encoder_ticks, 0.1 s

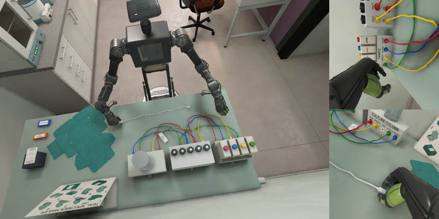R joints 1 27 15 101 49 -81 -13, 418 -342 19, -13 22 -97, 98 20 -9, 13, tips 15 27 124, 15 67 125, 6 43 73, -10 41 64, -22 39 58. L joints 9 31 8 107 10 -67 -35, 512 465 125, 24 66 -71, -94 35 1, 14, tips 15 -27 124, 16 -67 125, 7 -44 74, -10 -40 66, -21 -39 60. Torso joints 461. Base. Camera 911 41 1175, -42 -1 -91, 14 99 -7
2058,2359,2222,3202,2606,1127,1901,13,15,27,124,15,67,125,6,43,73,-10,41,64,-22,39,58,2153,2396,2137,3268,2164,1280,1647,14,15,-27,124,16,-67,125,7,-44,74,-10,-40,66,-21,-39,60,461,0,0,2048

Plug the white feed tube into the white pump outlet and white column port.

2049,2360,2204,3240,2555,1135,1919,13,15,27,124,15,67,125,6,43,73,-10,41,65,-21,39,59,2129,2364,2119,3320,2114,1254,1675,14,15,-26,124,15,-67,125,7,-44,74,-10,-40,66,-21,-39,60,461,0,0,2048
